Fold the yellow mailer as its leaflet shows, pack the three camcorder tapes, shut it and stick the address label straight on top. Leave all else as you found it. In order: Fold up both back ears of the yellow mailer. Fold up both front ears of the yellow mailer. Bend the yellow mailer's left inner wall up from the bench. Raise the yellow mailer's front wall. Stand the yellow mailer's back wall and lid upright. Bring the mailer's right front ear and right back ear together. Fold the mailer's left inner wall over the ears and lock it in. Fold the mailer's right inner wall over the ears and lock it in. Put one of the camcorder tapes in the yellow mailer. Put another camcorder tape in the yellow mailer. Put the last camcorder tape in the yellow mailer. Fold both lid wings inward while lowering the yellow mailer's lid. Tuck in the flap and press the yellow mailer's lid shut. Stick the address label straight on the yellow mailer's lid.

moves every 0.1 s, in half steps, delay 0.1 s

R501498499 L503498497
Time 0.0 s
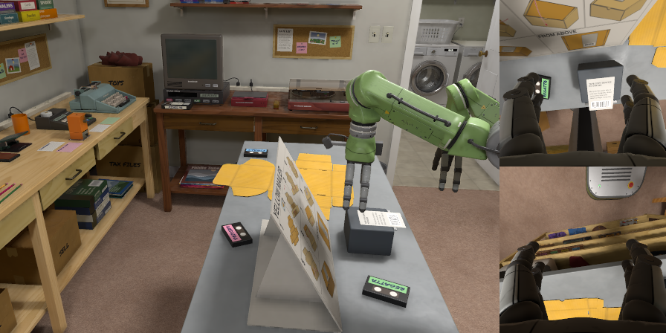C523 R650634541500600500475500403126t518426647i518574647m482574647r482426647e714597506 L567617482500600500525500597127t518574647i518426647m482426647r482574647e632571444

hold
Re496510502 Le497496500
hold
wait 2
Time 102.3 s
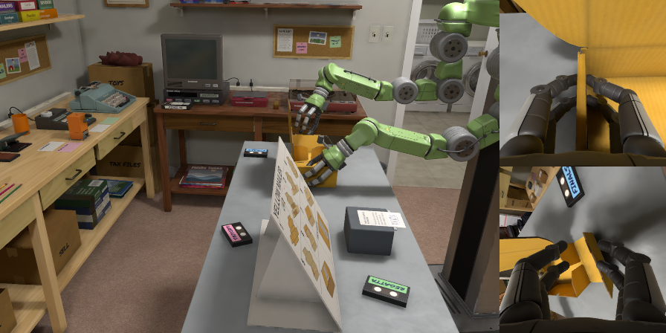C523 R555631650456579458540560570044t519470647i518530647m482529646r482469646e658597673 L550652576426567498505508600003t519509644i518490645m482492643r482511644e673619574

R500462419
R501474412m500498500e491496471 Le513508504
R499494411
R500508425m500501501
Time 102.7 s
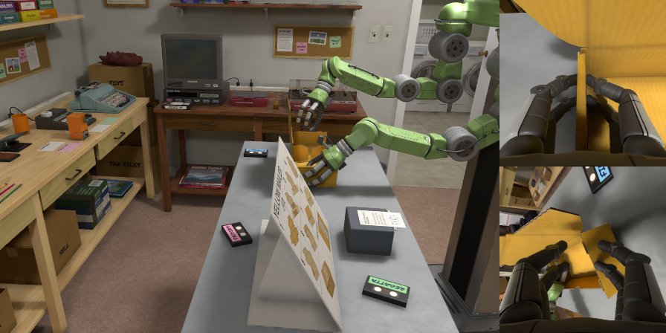C523 R554624632456579457540560570044t519470647i518530647m482526646r482469646e656595666 L550652576426567498505508600003t519509644i518490645m482492643r482511644e673619574

R502502486m500502501
R501488552m500503501
R502490591m500504501
R502502593t500498500i500502500m500506500r500498500
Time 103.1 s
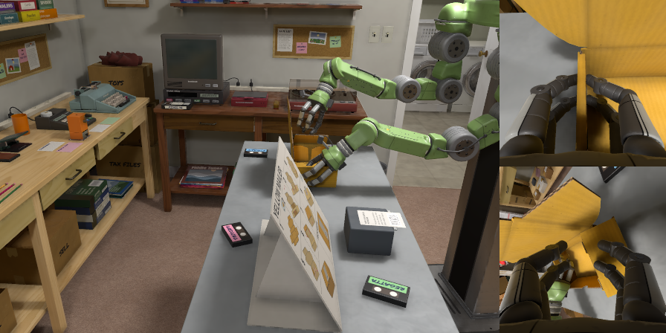C523 R554623636456579457540560569044t519470647i518530647m482527647r482469646e656595668 L550652576426567498505508600003t519509644i518490645m482492643r482511644e673619574

R500508578506490505500t500492500i500508500m500513500r500493500
R499508561515482511500m500513500r500493500
R499506552521478513500m500511500
R499506552521476513500m500502500
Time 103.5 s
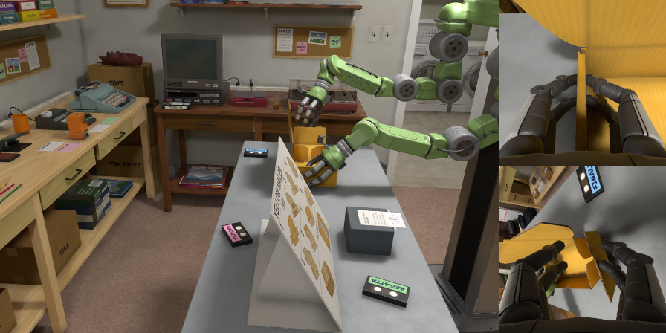C523 R554625648456580459531557576058t519463647i518537647m482539647r482464646e657596673 L550652576426567498505508600003t519509644i518490645m482492643r482511644e673619574

R500506554519476512500m500498500
R500508554518476510500
R499508552519476512500
R500508554518478510500
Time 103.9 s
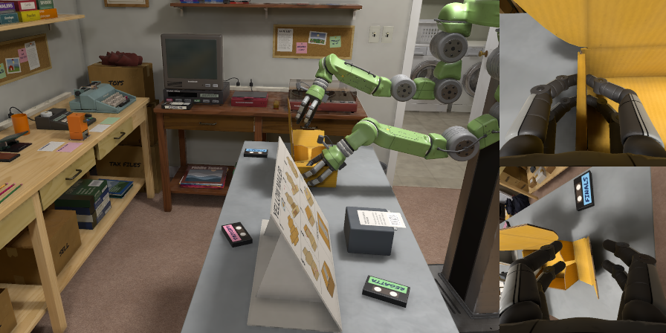C523 R554627660456581462511547588060t519462647i518538647m482539647r482463646e656596676 L550652576426567498505508600003t519509644i518490645m482492643r482511644e673619574

R501512562510486507500
R501522568
R501538549e498522517 Le513508504
R501550525
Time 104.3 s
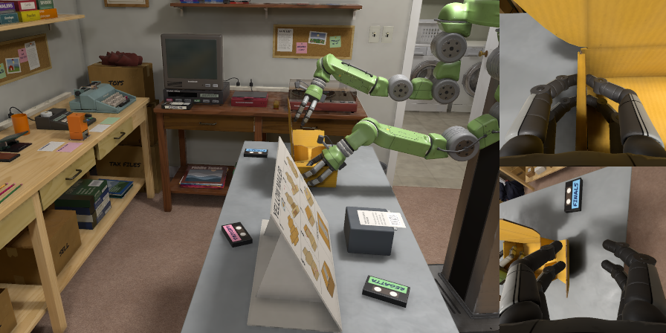C523 R554632673456582463501542591060t519462647i518538647m482539647r482463646e655599680 L550652576426567498505508600003t519509644i518490645m482492643r482511644e673618574

R501556493
R501554472
R501534474
hold
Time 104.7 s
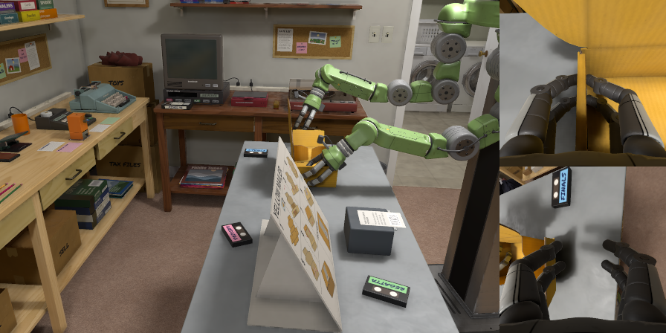C523 R554642670456582463501542591060t519462647i518538647m482539647r482463646e656603679 L550652576426567498505508600003t519509644i518490645m482492643r482511644e673618574

hold
hold
R500506473493502505500
R498512445486504509500
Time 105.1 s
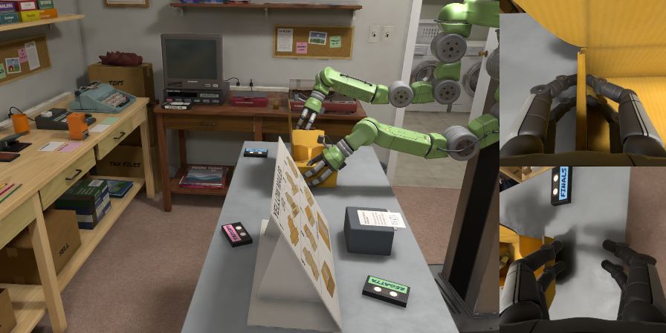C523 R554643668455581462501543590060t519462647i518538647m482539647r482463646e657604678 L550652576426567498505508600003t519509644i518490645m482492643r482511644e673618574

R501502433479504511500
R503486433475506513500r500499500
R505476435477508514500
R505472437484510515500
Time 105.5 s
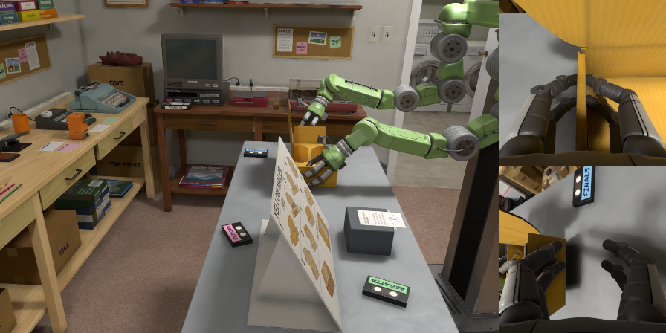C523 R554641653446570453501557582060t519462647i518538647m482539647r482463646e664608675 L550652576426567498505508600003t519509644i518490645m482492643r482511644e673618574

R505466443491510516500
R504464447497510516500
R504472445498510514500r500498501
R504484442499510513500r500497501
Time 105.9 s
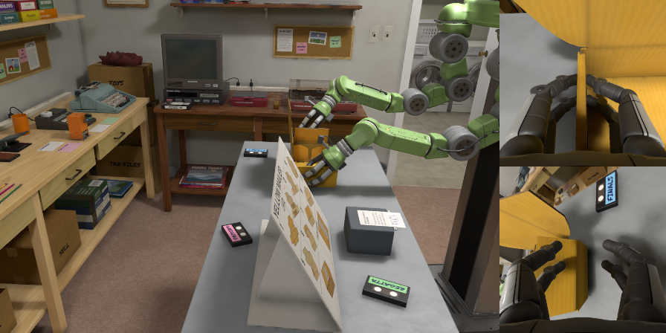C523 R554633639434560455501560580060t519462647i518538647m482539647r482463647e671610671 L550652576426567498505508600003t519509644i518490645m482492643r482511644e673618574

R503500443503508511500
R501510448508508509500t500501500i500499500m500498500r500500501
R497518455516512506500t500504499i500494499m500494499r500506499
R495524461526516501500t500508499i500488499m500488498r500512498
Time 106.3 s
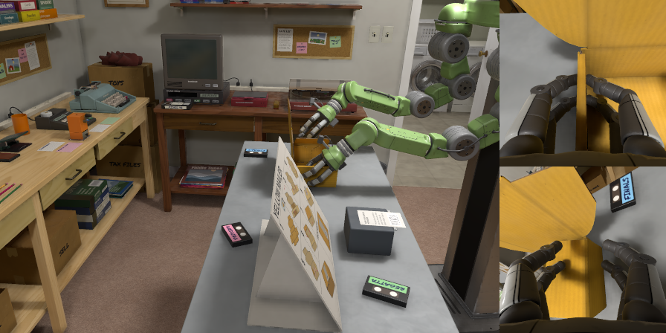C523 R554635630428559464503555584058t519463647i518537646m482537647r482464647e673611667 L550652576426567498505508600003t519509644i518490645m482492643r482511644e673618574

R497526470531520498500t500515497i500480496m500480496r500521495
R502528480532522497500t500514497i500482496m500482496r500518496
R502530489532520494500t500497501i500506501m500505501r500495501
R502534491531514490500t500494502i500510503m500504502r500491503
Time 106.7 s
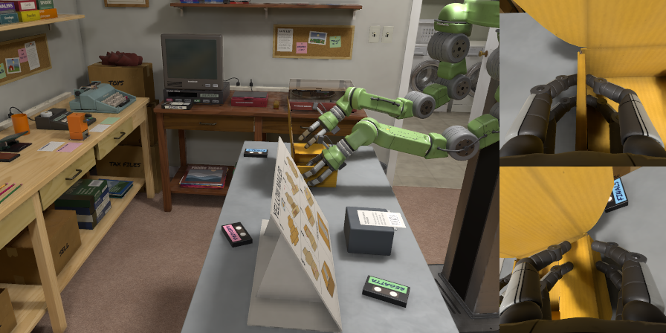C523 R553639626426566489517534593027t519476644i518520643m482528645r482478644e670610662 L550652576426567498505508600003t519509644i518490645m482492643r482511644e673618574

R501534493529508486500r500488503
R497524500526502486500t500501501i500501501m500502501r500497501
R497522503523496486500t500505500i500492499m500492499r500509499
R496520504520490486500t500506499i500490498m500491498r500512498
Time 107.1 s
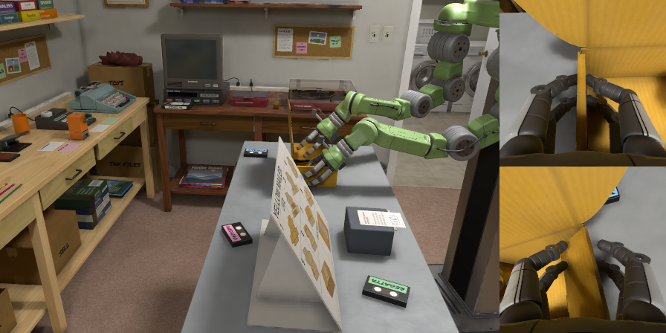C523 R553646625434575505520511597037t519473646i518526646m482529646r482470646e664608657 L550652576426567498505508600003t519509644i518490645m482493643r482511644e673618574

R497522503521484489500t500505499i500491498m500490498r500512498
R497524503518480492500t500505499i500492499m500491499r500510498
R500520503512478492500t500506499i500493499m500491499r500509498
R499516504507480495500t500506498i500491498m500491498r500509498
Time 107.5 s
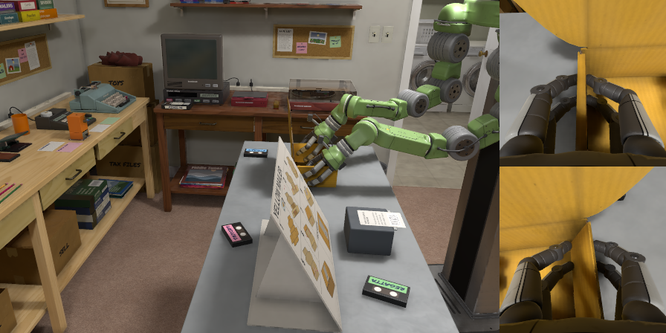C523 R552650626438578505506499600024t519480645i518520645m482521645r482479645e661607656 L550652576426567498505508600003t519509644i518490645m482492643r482511644e673618574

R500512506504486496500t500506499i500490498m500491498r500509498
R500510506503492497500t500504499i500489497m500491498r500510498
R502508507496496499500t500504499i500489497m500492498r500511497
R502508510489498501500t500503499i500488496m500492497r500512496
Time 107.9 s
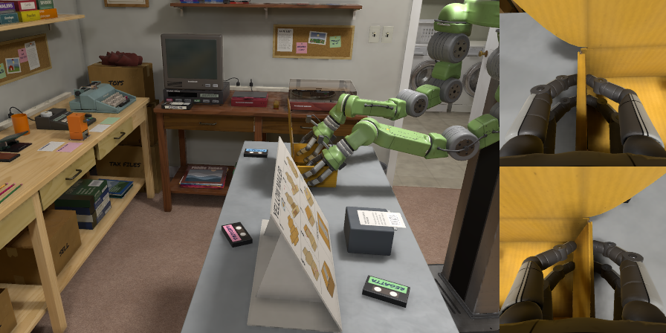C523 R552651627438578502502498600016t519485644i518517644m482517644r482480645e661607657 L550652576426567498505508600003t519509644i518490645m482492643r482511644e673618574

R502506513480500501500t500503499i500488496m500491497r500514495
R502504513476500503500t500503499i500489497m500492497r500515495
R503504511485500502500t500504498m500491497r500516494
Rt500507497r500518493
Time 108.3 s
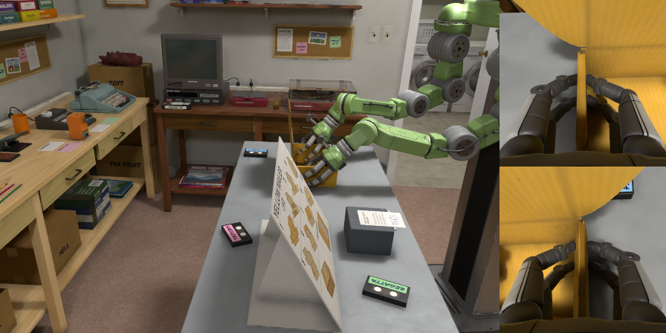C523 R552651628436577492501511599011t519484644i518511643m482513643r482480645e664609660 L550652576426567498505508600003t519509644i518490645m482493643r482511644e673618574

Rt500509496i500492497m500492497r500519492
R502502504499500499500t500510496i500492497m500491497r500520492
Rt500510496i500490496m500490496r500521491
R503502505t500511496i500489496m500488496r500522491
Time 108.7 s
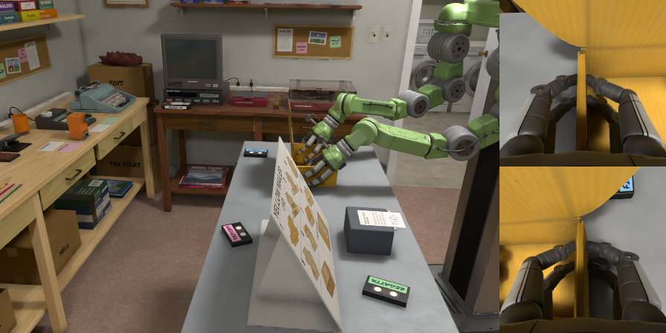C523 R552651628437577492501512599010t518485644i518511643m482513642r482482645e664609660 L550652576426567498505508600003t519509644i518490645m482493643r482511644e673618574

Rt500511495i500488495m500487495r500522490
Rt500512494i500487494m500486494r500523489
Rt500513494i500486494m500485494r500524489
Rt500514493i500485493m500484493r500525487
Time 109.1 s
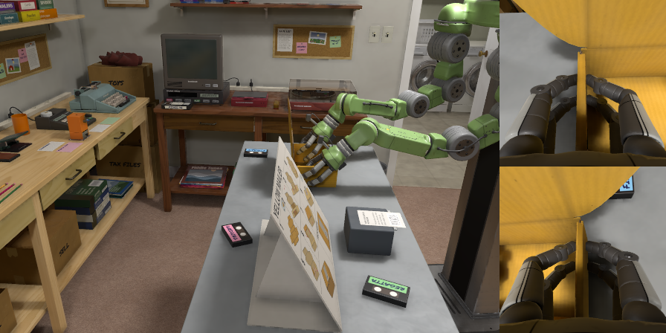C523 R552651628437577492501511599009t518485644i518510642m482512642r482483645e664609660 L550652576426567498505508600003t519509644i518490645m482493643r482511644e673618574

Ri500484493r500525487
Rt500515492i500483492m500483492r500526486
hold
R503500500t500507497i500492497m500492497r500513495
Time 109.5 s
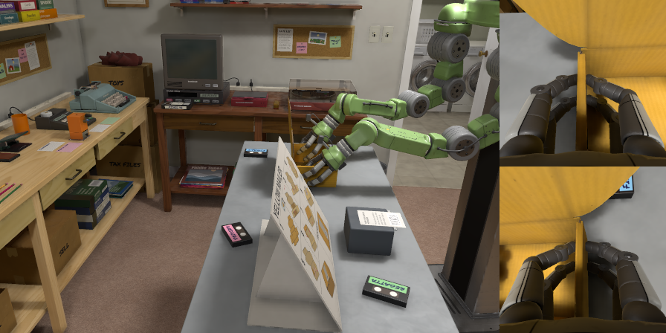C523 R552651628437577492501511599008t518486643i518510642m482512642r482483645e664609660 L550652576426567498505508600003t519509644i518490645m482493643r482511644e673618574

R504500496503500497500t500499500i500500501m500500501r500499500
R505502491508500497500i500501500m500501500
R504504490515500498500t500496501i500504502m500504502r500497501
R503508494518500498500t500507499i500487496m500488497r500519494
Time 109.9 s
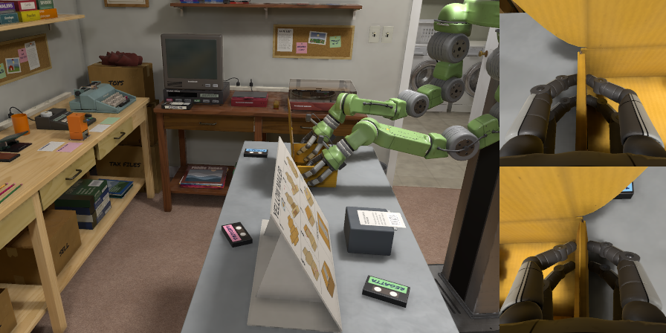C523 R552651627438578497501505600015t518484644i518515644m482516643r482480646e663608658 L550652576426567498505508600003t519509644i518490645m482492643r482511644e673618574

R503510500515500498500t500519492i500470485m500470486r500535482
R501508501510500498500t500528485i500458473m500460475r500545471
Rt500522487i500461474m500464476r500540473
R504502496500498500500i500463476m500467478r500536475
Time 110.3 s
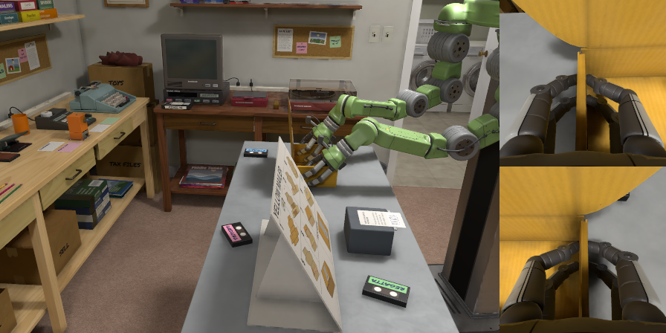C523 R552652628438579504502496600003t518491642i518510642m482509642r482490644e661607657 L550652576426567498505508600003t519509644i518490645m482492643r482511644e673618574

Ri500465477m500468479r500534476
hold
R504500496493500502500t500514492i500472484m500475486r500527483 Lt500481489i500533479m500527483r500467480
R506500500483500507500t500508497i500480491m500483493r500519490 Lt500486493i500526486m500519489r500475487
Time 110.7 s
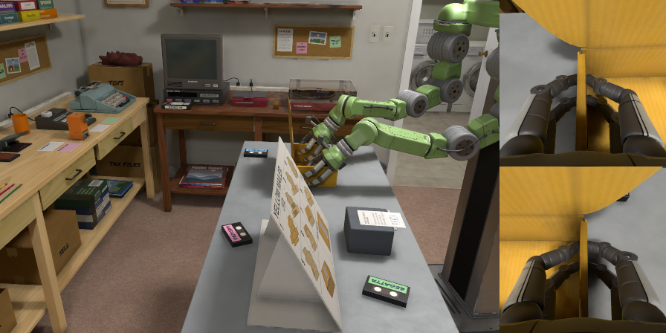C523 R552652628438578503502497600003t518491642i518510642m482509642r482490644e662608657 L550652576426567498505508600003t519509644i518490645m482492643r482511644e673618574

R507498504477500511500t500504499i500486495m500489496r500513494e515506511 Lt500491496i500520491m500513493r500481491e511518502
R506496508475500513500t500502499i500490497m500493498r500509496 Lt499493497i500516493m500510495r500485493
R507498507485500514500t500502499i500495498m500496499r500506497 L509512502502496507500t499495498i500513495m500506497r500487495
R506500503499500516500t501502498i500499499m500499500r500505497 L517512502513492506500t499496498i500510496m500504498r500489496
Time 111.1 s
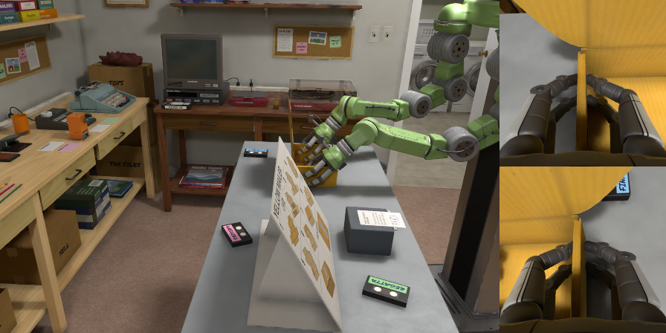C523 R553652629431572493501511599006t518486645i518508643m482509642r482487645e668610661 L550652576426567499505507600005t519510645i518490645m482491644r482512645e674619574

R504508498508502515500i500501500m500501501r500504498 L518516500519492506500t500497499i500509497m500503498r500491497
R501518499509502514500t500503499i500502501m500502502r500503499 L514522499519494509500i500507497r500494498
R500526500506502511500t500502499r500502500 L510530498512498511500t500497499r500496499
R499536501503500508500t500501500r500501500 L508542500502500510500t500498499m500504498r500496498
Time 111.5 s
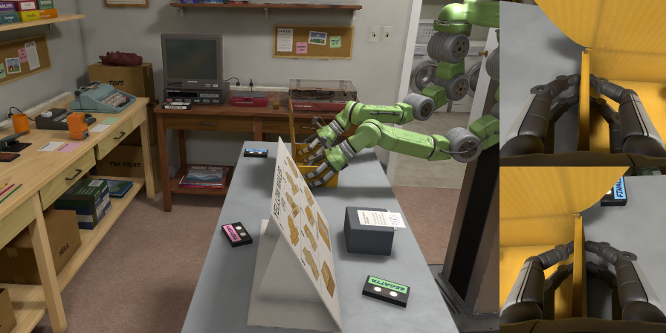C523 R553652629425566496501506600008t518486644i518510644m482512644r482487644e670612661 L552652576424565504501494600006t519512645i518490645m482488645r482510645e675620573

R499542501502502507500i500496499m500496499r500505499 L507548501i500506498
R499542501 Lt500498499m500504499r500497499
Rm500497499 L506548500m500504499
hold
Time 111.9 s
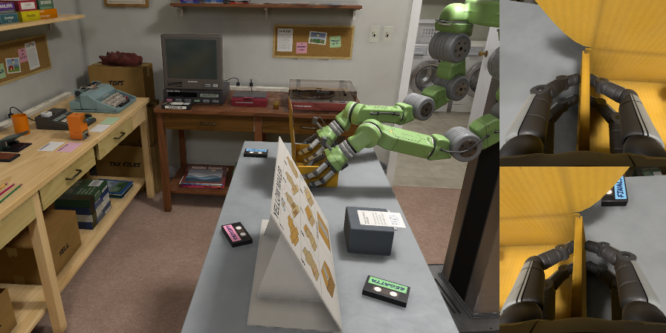C523 R553653629426567495500507600007t519487644i518510644m482511644r482489644e669612661 L552652576425566504501495600007t519512645i518490646m482488645r482510645e674619573

Lt500499499i500505498m500503499
Rt500510496i500485493m500485493r500515493
Rt500520490i500471482m500471483r500530483
R499540501512502511500t500526485i500463473m500463474r500538474
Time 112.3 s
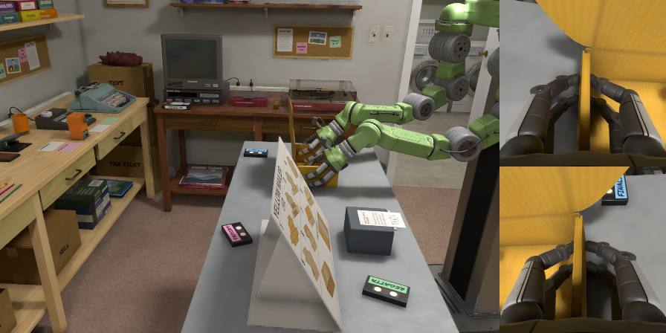C523 R553653629426567495500507600004t519489644i518509644m482510644r482490644e669612661 L552652576425566504500495600007t519513645i518490645m482488645r482510645e674619573

R499540499523502510500i500463473m500463474r500537474
R500542494530504511500
R500544492535506512500
R500546492530508511500r500539473 Lr500498499
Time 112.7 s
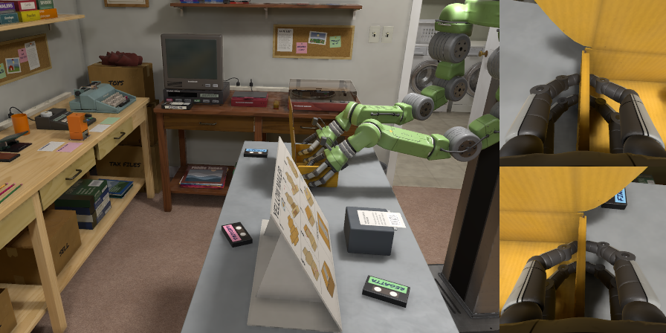C523 R553653629426567504496489599002t519490643i518508643m482504642r482486645e668611659 L552652576425566504501495600007t519512645i518489646m482487645r482510645e674619573

Rm500469476r500542472
hold
hold
R501540490493512510500t499522487i500466477m500473480r500541475
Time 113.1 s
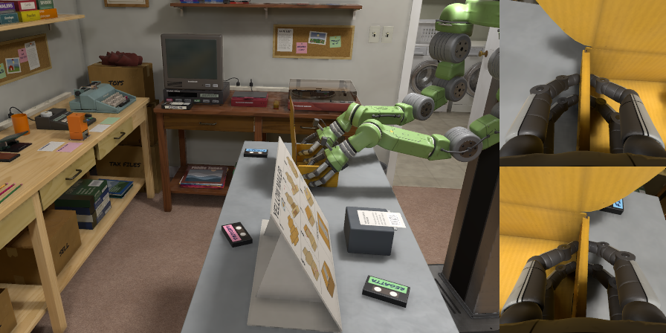C523 R553652629426567506495486599003t519490643i518509644m482503643r482485645e668611659 L552652576425566504501495600007t519512645i518490645m482487645r482510645e674619573

R501532493481514510500t499517491i500473484m500480486r500534482
R501524496474514509500t500510495i500480490m500488492r500525489
R503518500475512510500t500507497i500485493m500490494r500518492
R500530503489508512500t500504498i500488495m500491495r500513495
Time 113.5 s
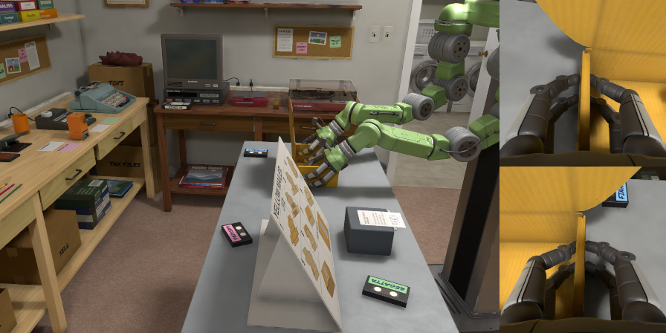C523 R553653629426568496499505600004t519489644i518509644m482509644r482489644e669612661 L552652576425566504500495600007t519512645i518490645m482487645r482510645e674619573

R497546500t500504499i500492497m500493497r500509497
R497548500t500503499i500493497m500494497r500507497
Rt500502499i500494498m500495498r500506498
R497548503t500501499i500495498m500496498r500505498
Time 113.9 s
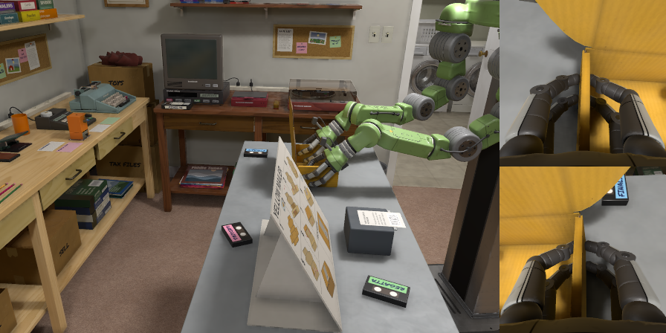C523 R553653629426568495500506600006t519487644i518509644m482511644r482489644e669612661 L552652576425567504500495600007t519512645i518490645m482487645r482510645e674619573

Rt500501500i500496499m500497499r500504499
Rt500504499i500492497m500493497r500508497
Rt500514494i500478489m500479490r500522489
Rt500524486i500465476m500465477r500535476
R497550500515504511500t500526484i500463473m500463474r500538473
R497550497526504510500
R497552495533504511500m500465475
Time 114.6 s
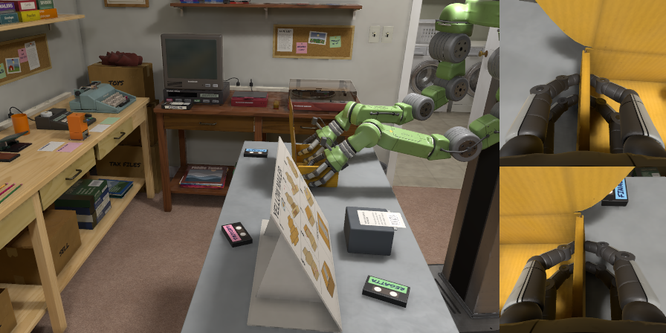C523 R553653629427568499498499600002t519490644i518508643m482507643r482489644e668612660 L552652576425567504501495600007t519512645i518489646m482487645r482510645e674619573

R498554493535506512500
R498554490523510513500r500541472
R498556487
Rm500472477
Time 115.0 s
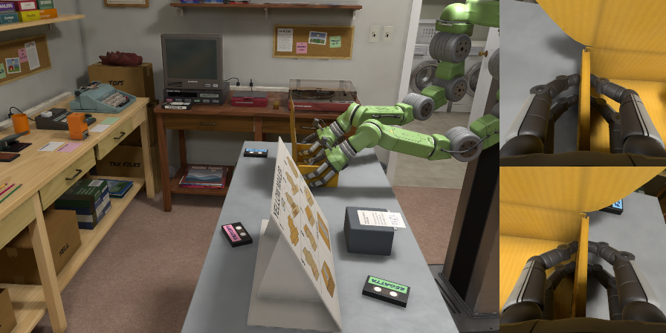C523 R553652630425566507496485599003t519489644i518507643m482502642r482483645e668612659 L552652576425566504501495600007t519512645i518490645m482487645r482510645e674619573

hold
R499558486505512507500t500524487i500467477m500474481r500542475
R499550489493512507500t500518491i500474484m500482487r500535482
R501538490481512507500t500512495i500482491m500489493r500527489
R503526494475512507500t500508496i500486493m500493495r500521492
